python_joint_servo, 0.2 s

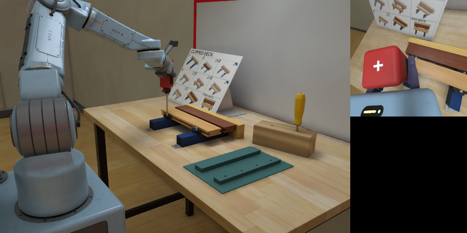R joints -77 51 -67 107 -45 -40 -82, 603 352 216, 74 39 -55, 47 -89 0, 41. Torso joints 518. Base. Camera -52 -665 431, 52 80 -31, 84 -55 0
arm.servo_j([-1.351, 0.885, -1.170, 1.865, -0.781, -0.694, -1.424])
arm.gripper.move(0.041)
torso.move(0.518)
base.move(0.000, 0.000, 0.000)

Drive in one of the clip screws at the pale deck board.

arm.servo_j([-1.346, 0.891, -1.164, 1.863, -0.777, -0.696, -1.423])
arm.gripper.move(0.032)
